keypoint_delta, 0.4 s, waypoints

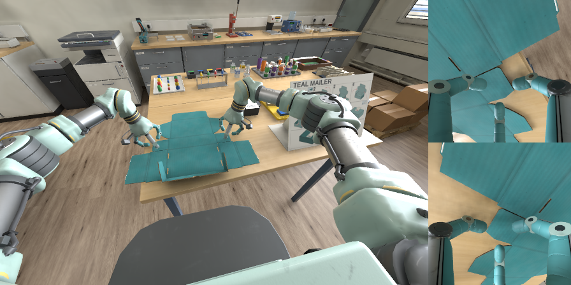R 65 490 529, -24 97 -5, -95 -24 -18, 45, tips 0 -31 132, 26 15 132, -27 15 132. L -279 490 463, 24 97 4, -95 24 -17, 46, tips 0 31 132, 26 -16 133, -27 -16 133. Base. Head -11 46. Camera 509, 0 72 69, 100 0 0

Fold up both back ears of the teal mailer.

R498514499505501503496499501t500500500i500500500m500500500 L501515500497500500505498502t500500500i500500500m500500499 B500500500
